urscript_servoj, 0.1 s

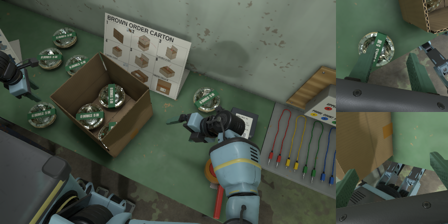R joints 124 74 -123 101 -44 70 11, 397 -332 255, -9 64 -76, -1 -76 -65, 110. L joints 117 65 -104 140 -88 79 31, 310 239 254, 8 -8 -99, -69 -72 0, 48. Torso joints 503. Base. Camera 121 -407 1054, 37 17 -91, 41 -91 0
servoj([2.1605, 1.2928, -2.1504, 1.7606, -0.7766, 1.2197, 0.1986]) # right
rq_move(0) # right
servoj([2.0470, 1.1282, -1.8225, 2.4395, -1.5442, 1.3869, 0.5326]) # left
rq_move(144) # left
set_torso([0.503])
set_base([0.000, 0.000, 0.0000])

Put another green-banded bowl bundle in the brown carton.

servoj([2.1580, 1.2901, -2.1511, 1.7578, -0.7751, 1.2188, 0.1965]) # right
servoj([1.9016, 1.1767, -1.9101, 2.4137, -1.7303, 1.3132, 0.3658]) # left
set_base([0.000, 0.000, 0.0001])
